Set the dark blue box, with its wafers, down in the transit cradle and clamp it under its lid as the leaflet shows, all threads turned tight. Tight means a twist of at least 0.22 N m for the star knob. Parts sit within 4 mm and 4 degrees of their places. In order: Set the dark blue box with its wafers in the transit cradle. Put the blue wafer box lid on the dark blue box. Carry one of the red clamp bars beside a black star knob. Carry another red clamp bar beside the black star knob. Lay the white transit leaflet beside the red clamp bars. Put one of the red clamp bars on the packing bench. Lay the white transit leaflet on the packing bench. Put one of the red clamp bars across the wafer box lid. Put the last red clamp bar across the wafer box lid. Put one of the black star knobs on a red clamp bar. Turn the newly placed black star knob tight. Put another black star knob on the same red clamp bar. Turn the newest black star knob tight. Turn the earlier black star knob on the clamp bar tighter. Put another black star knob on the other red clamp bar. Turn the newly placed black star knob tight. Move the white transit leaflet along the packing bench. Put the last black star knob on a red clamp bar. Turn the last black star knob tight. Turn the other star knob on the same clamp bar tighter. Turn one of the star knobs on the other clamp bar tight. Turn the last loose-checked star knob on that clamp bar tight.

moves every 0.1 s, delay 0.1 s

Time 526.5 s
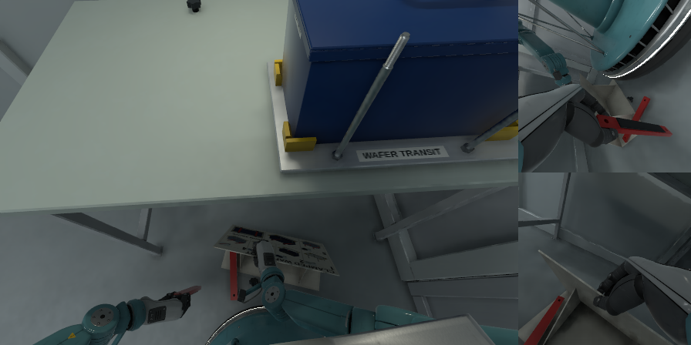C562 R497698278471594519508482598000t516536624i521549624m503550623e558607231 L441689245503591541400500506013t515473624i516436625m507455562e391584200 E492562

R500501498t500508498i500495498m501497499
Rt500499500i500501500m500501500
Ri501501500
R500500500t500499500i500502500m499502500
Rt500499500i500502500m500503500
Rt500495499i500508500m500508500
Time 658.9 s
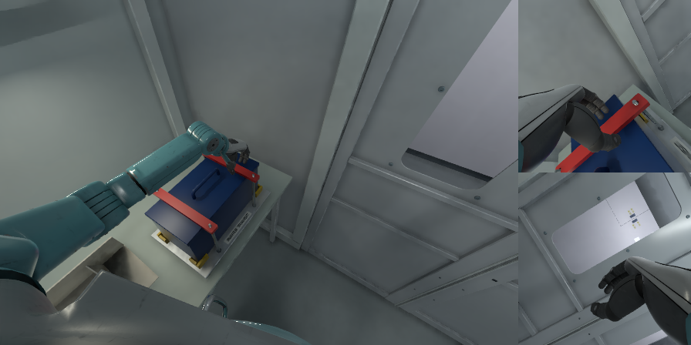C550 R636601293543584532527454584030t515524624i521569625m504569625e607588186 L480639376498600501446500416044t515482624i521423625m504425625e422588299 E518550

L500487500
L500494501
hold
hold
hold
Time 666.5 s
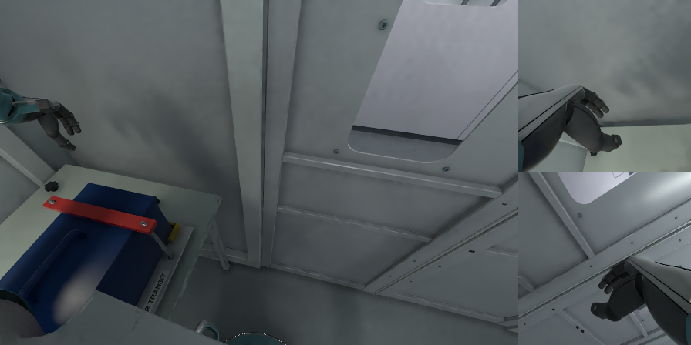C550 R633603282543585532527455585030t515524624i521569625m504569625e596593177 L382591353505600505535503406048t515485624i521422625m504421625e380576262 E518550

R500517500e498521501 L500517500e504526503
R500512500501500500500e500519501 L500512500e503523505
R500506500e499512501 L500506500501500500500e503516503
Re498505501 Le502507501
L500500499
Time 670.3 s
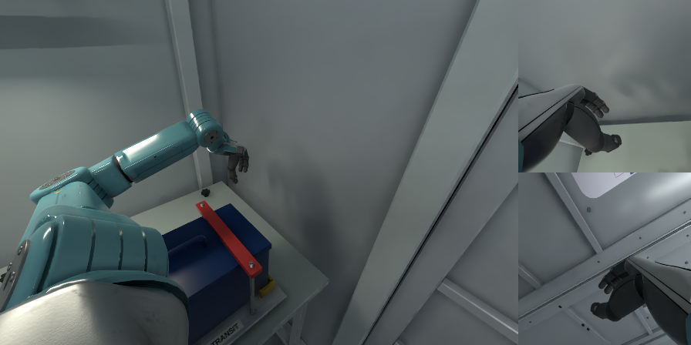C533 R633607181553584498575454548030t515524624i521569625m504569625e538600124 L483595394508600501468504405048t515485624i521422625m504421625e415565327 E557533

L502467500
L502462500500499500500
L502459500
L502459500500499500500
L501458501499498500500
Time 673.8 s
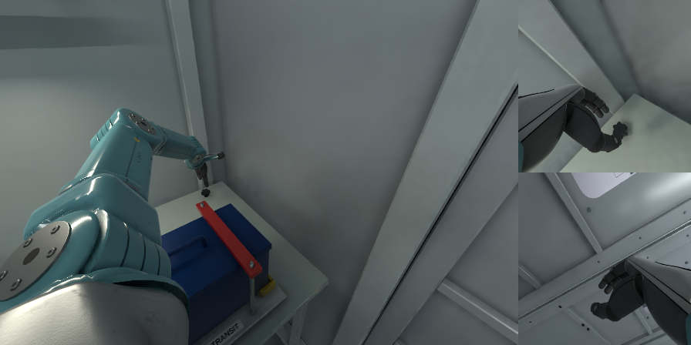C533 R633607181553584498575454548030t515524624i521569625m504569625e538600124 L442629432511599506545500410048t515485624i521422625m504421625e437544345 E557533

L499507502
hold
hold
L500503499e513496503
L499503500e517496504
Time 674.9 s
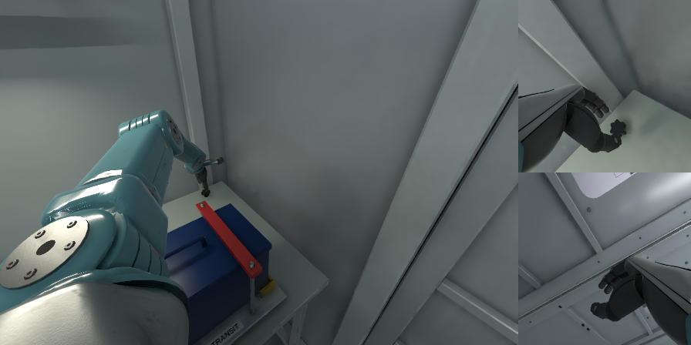C533 R633607181553584498575454548030t515524624i521569625m504569625e538600124 L441633433511599506545500410048t515485624i521422625m504421625e447545348 E557533

R500504500e498506503 Le500498500
R500508500e498511504 Le499498501
R500511500e499513504 Le498498501
R500512500e499514503 Le497498500
R500513500e498515503 L500499500e498499500
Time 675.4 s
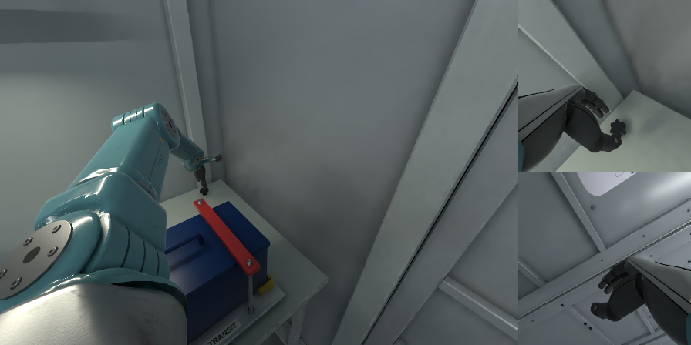C533 R631607180553584498575454548030t515524624i521569625m504569625e535601125 L440629432511599506545500410048t515485624i521422625m504421625e445540347 E557533

R500515500e498515503 Le499499500
R500515500e498515503 Le499500500
R500514500e499515503 Le500500500
R500512500e499513502 L500500500e500500500
R500511500e499511502 Le500501500
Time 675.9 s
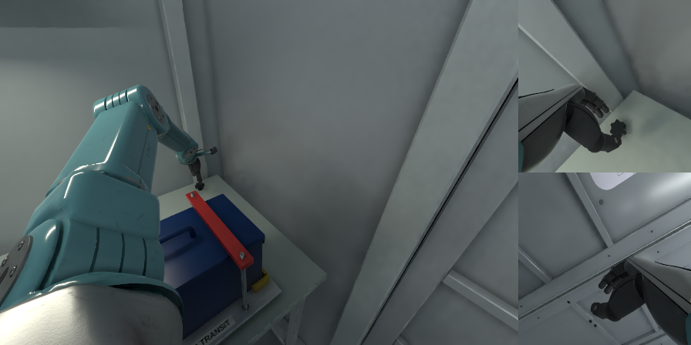C533 R629607178553584498575454548030t515524624i521569625m504569625e532600124 L437621430511599506545500411048t515485624i521422625m504421625e442532345 E557533

R500508500e498509502 L500501500
R500505500e499506502 L500501500
Re499503502
hold
hold
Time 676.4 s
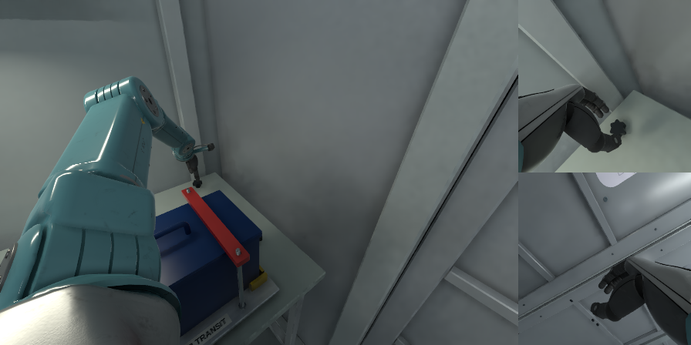C533 R627606177554584498575454548030t515524624i521569625m504569625e530601125 L436618429511599506545500410048t515485624i521422625m504421625e441530344 E557533

hold
R500500500
L500502500
L499508501
L499514502501501500500
L499519503
L499520503
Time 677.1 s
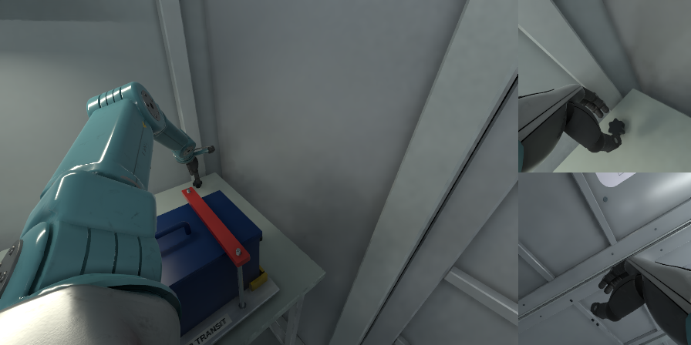C533 R627606177553584498575454548030t515524624i521569625m504569625e530601125 L436623430511599506544501410048t515485624i521422625m504421625e441535345 E557533

L498517501
L499512501
L500506501
hold
hold
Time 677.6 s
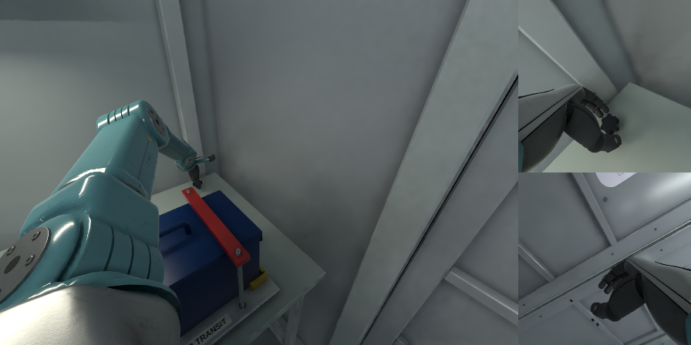C533 R627606177553584498575454548030t515524624i521569625m504569625e530601125 L435629430511599506544501410048t515485624i521422625m504421625e441540346 E557533

Lt500496500i500503500m500503500
Lt500495500i500505500m500505500
Lt500495500
Lt500496500i500504500m500505500
Lt500497500i500504500m500504500
Lt499497500i500504500m500504500
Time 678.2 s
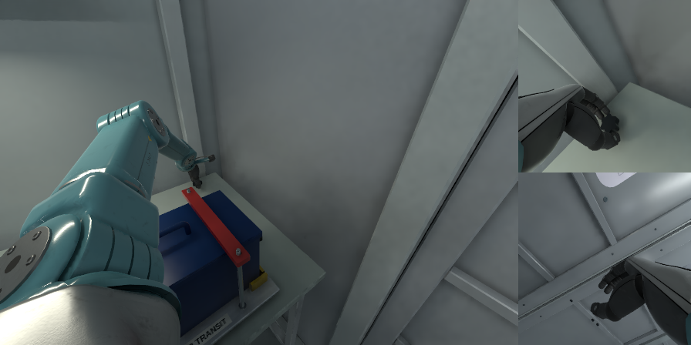C533 R627606177553584498575454548030t515524624i521569625m504569625e530601125 L435629430511599506544501410037t516479624i521427625m504427625e441540346 E557533

Lt499497500i500504500m500504500
Lt500497500i500504500m500504500
Lt500501500i500499500m500504500
Lt500497500i500501500m500501500
Lt501489498i499506499m500502499
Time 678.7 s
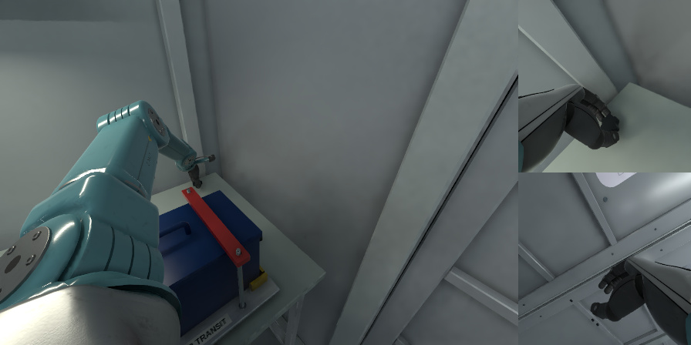C533 R627606177553584498575454548030t515524624i521569625m504569625e530601125 L435629430511599507544501410031t515478624i521431625m504432625e441540346 E557533

Lt501481495i499511497m500504498
Lt501481495i499512497m500506498
Lt501481495i500513497m500507498
hold
hold
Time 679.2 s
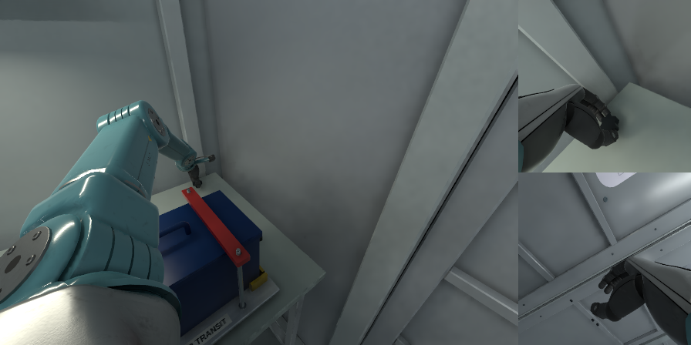C533 R627606177553584498575454548030t515524624i521569625m504569625e530601125 L435629430511599506544501410028t515475624i521432625m504432625e441540346 E557533

hold
hold
hold
L500501499
hold
hold
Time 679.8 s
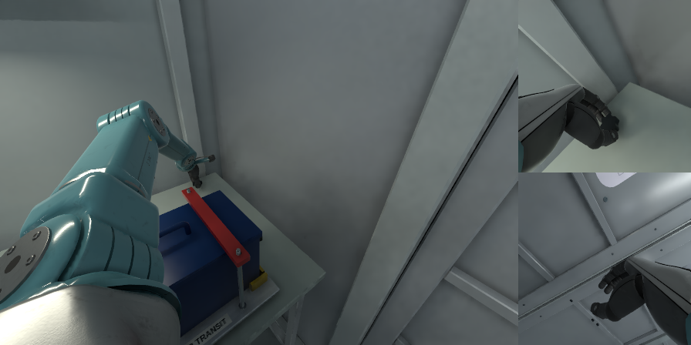C533 R627606177553584498575454548030t515524624i521569625m504569625e530601125 L435629430511599507544501410028t514475624i522432625m504432625e441540346 E557533

L500500500
L500495500
L500488500
L501480499
L501475498500502500500
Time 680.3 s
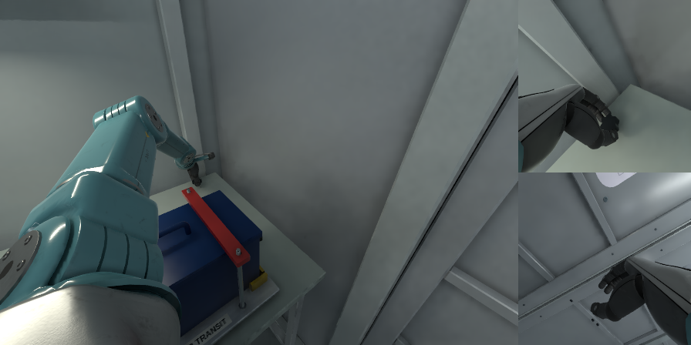C533 R627606177554584498575454548030t515524624i521569625m504569625e530601125 L435626430511599507544501410028t514475624i522432625m504432625e440538345 E557533

L502477497500507500500
L504482494499513500500
L505485492499516500500
L506484491500518500500
L507485490500518500500
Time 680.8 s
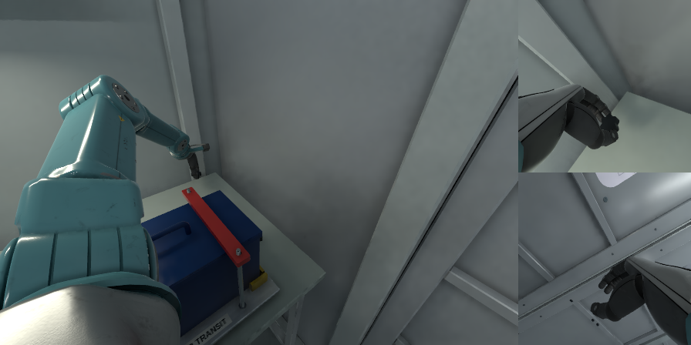C533 R627606177554584498575454548030t515524624i521569625m504569625e530601125 L437614427512599504522501403028t514475624i522432625m504432625e431528340 E557533

L508488489500518500500
L508492488500518500500
L507494488500518500500
L508495487499518499500t503481495
L508496486499518499500
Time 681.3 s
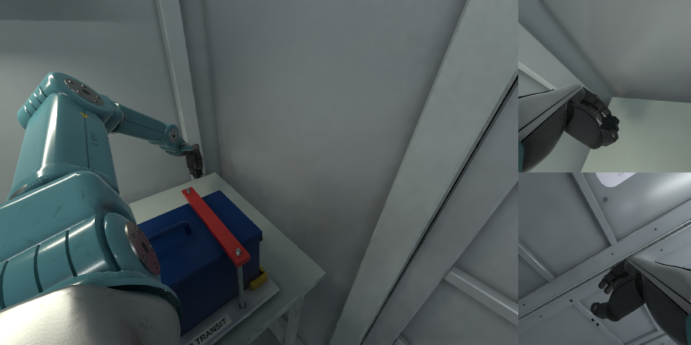C533 R627606177553584498575454548030t515524624i521569625m504569625e530601125 L441610420513599500490501400028t514475624i522432625m504432625e421528334 E557533

L508496486500518500500
L508496486500518500500
L508496486500518500500
L508496486500518500500
L507496487500518500500
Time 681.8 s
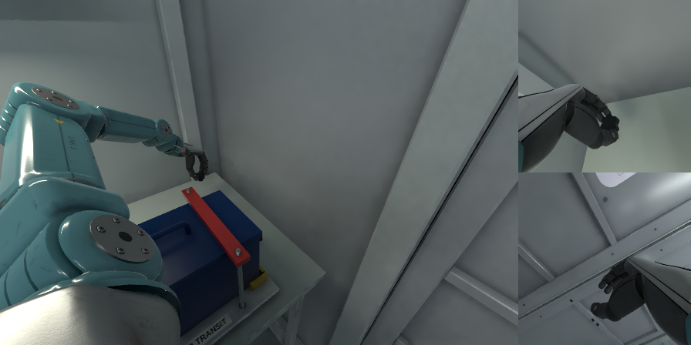C533 R627606177553584498575454548030t515524624i521569625m504569625e530601125 L445608413512599496462501408028t515475624i522432625m504432625e416530331 E557533

L507496488500517500500
L505497490500514500500
L504497491500511500500
L504497492500509500500
L504498493499508500500
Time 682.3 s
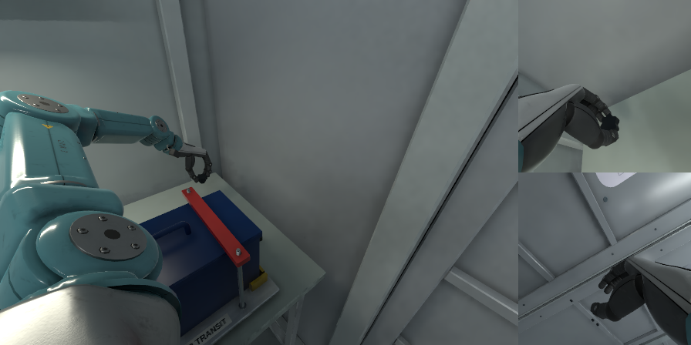C533 R627606177554584498575454548030t515524624i521569625m504569625e530601125 L448607407510599493439501421028t515475624i522432625m504432625e413532329 E557533

hold
hold
hold
hold
R500497499 L500497500
R500491499e499494500 L499491500e497494499
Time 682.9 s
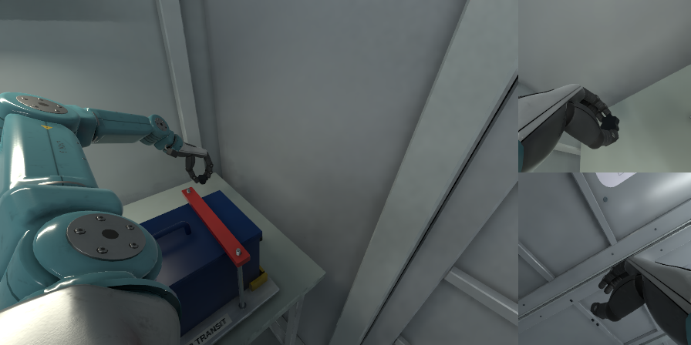C533 R627606177553584498575454548030t515524624i521569625m504569625e530601125 L449606406510599492435501424028t515475624i522432625m504432625e413533329 E557533

R499484500e499488501 L499485499e495489498
R499479500500500499500e499483501 L499480499501500499500e495484498
R500476500e501482500 L500476500e495482498
R500472500e504480499 L501471500e495480498
R500474500e504480499 L501474500e496481499
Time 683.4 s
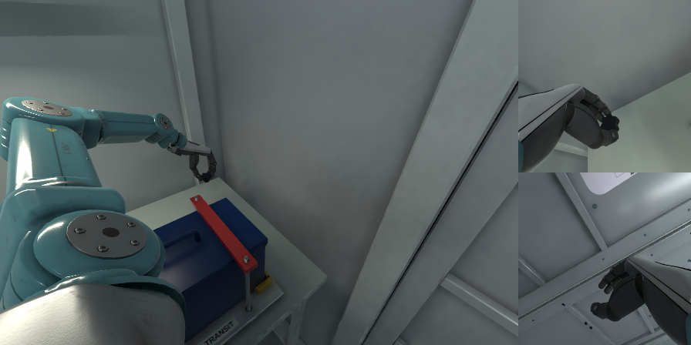C533 R631605179554584498574453548030t515524624i521569625m504569625e534604127 L452605408511599493435502424028t515475624i522432625m504432625e414536330 E557533

R500478500e502481500 L500478500e497482500
R500479500e501482501 L500480500e498482500
R500478500e501481501 L499478500e498482500
R500478500e501480500 L500478500e498481500
R500478500e501480500 L501478500e498481500
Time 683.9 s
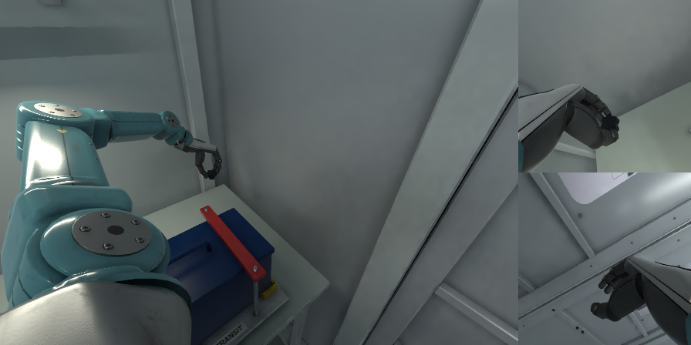C533 R635604182554584498574453548030t515524624i521569625m504569625e540604130 L457604411511599493435502424028t515475624i522432625m504432625e417537332 E557533

R500480500e500481501 L500480500e499482500
R500481500e500481501 L500480500e499482500
R500480500e500481500 L500480500i498513496m501506498e499481500
R500480500e501480500 L500480500e499481500
R500479500e501480500 L500479500e499481500
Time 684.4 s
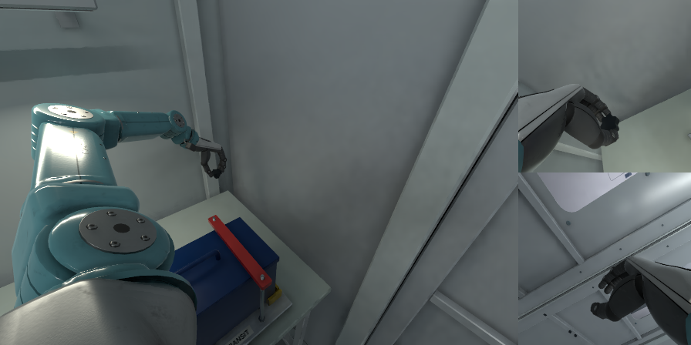C533 R639605184554584498574453548030t515524624i521569625m504569625e543606133 L460605414511599493435502424028t515475624i521432625m504432625e419539334 E557533

R500479500e501481501 L500479500e499481500
R500481500e500481501 L500480500e500482500
R500482500e500481501 L500481500e500482501
R500482501e500481501 L500482500e501482501
R500485500500500501500e498482502 L501485500e501483501
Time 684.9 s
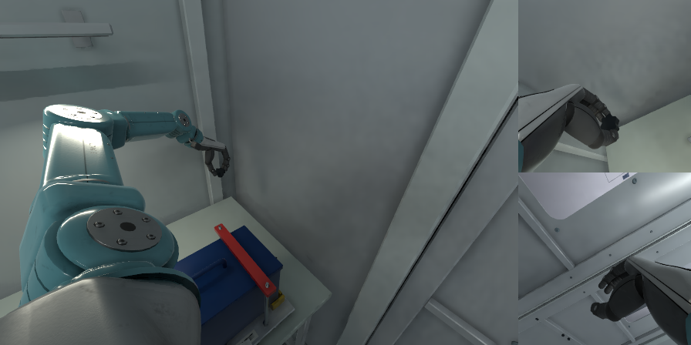C533 R641605186554584498574453548030t515524624i521569625m504569625e546607135 L463605416511599493435502424028t515475624i520432625m504432625e422540336 E557533

R500491500e497486502 L501491500500500501500e502488502
Le502493502
hold
hold
hold
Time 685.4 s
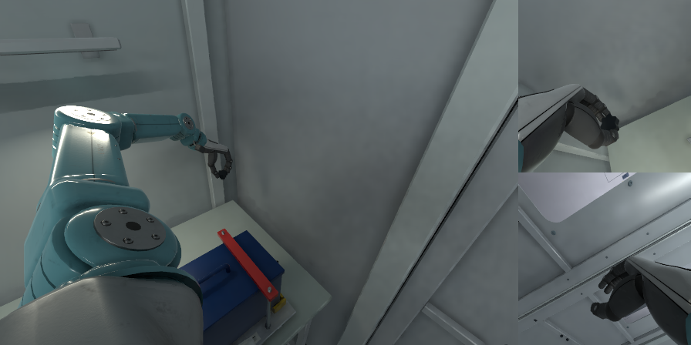C533 R643608187553585498575454548030t515524624i521569625m504569625e546607136 L465608416510599493435501424028t515475624i520432625m504432625e424540338 E557533

hold
B499498501
B495490504
B488477509
L500497497500500500500 B483467513
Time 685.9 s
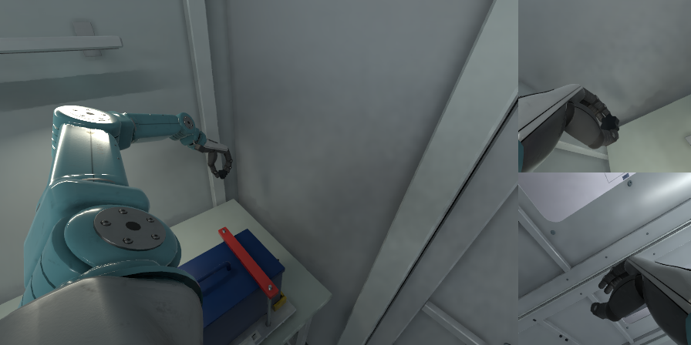C533 R643607187553584498575454548030t515524624i521569625m504569625e547607135 L465608416510599492435501424028t515475624i520432625m504432625e424540336 E557533

Lt501481495 B482464514
B485471511
B492485505
hold
hold
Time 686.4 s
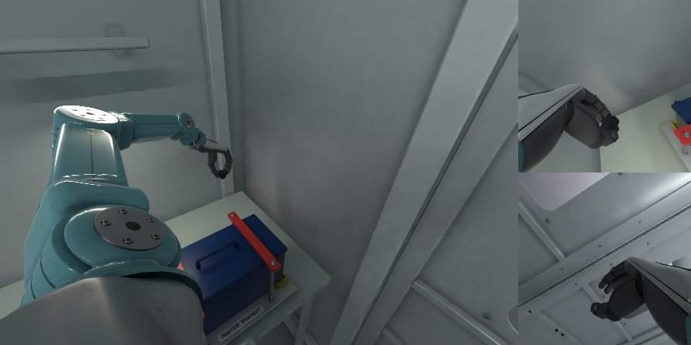C532 R643608188553585498575454548030t515524624i521569625m504569625e547607137 L465607417510599493435501424028t515475624i520432625m504432625e424540339 E557533

hold
hold
hold
hold
hold
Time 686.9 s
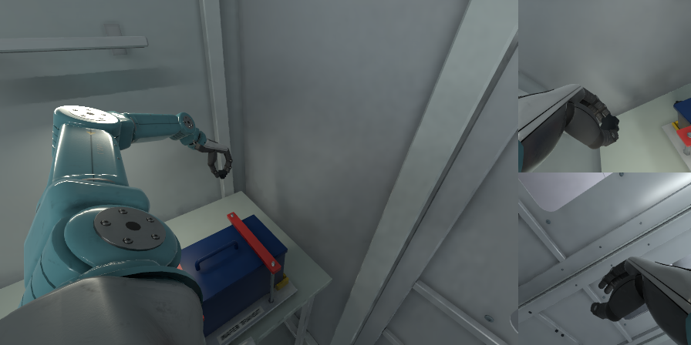C533 R643608187553585498575454548030t515524624i521569625m504569625e547607136 L465607416510599492435501424028t515475624i520432625m504432625e424540338 E557533

L502500499
L506501497500502500500
L514502495500504500500
L523504491500506500500
L532506486500508500500
